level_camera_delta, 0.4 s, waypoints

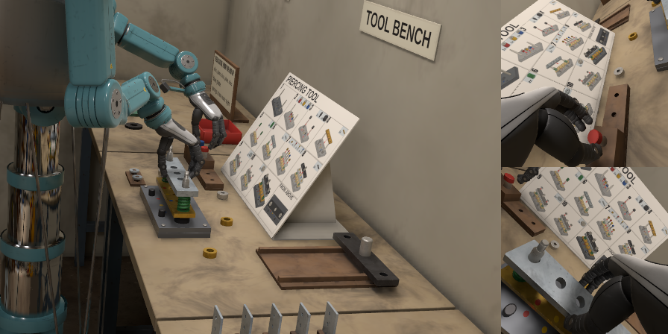R -101 592 1730, 1 100 -3, 95 0 30, 44, tips 16 17 124, 24 76 125, 6 76 125. L -52 610 2069, 0 100 0, -88 0 48, 31, tips 15 -24 125, 24 -70 125, 6 -70 125. Base. Camera 1520, 4 31 95, 99 -12 0

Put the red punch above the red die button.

R500504500500500500485t500524494i499488498m500488497 L500509499500500500485t500492500i500507500m500508500
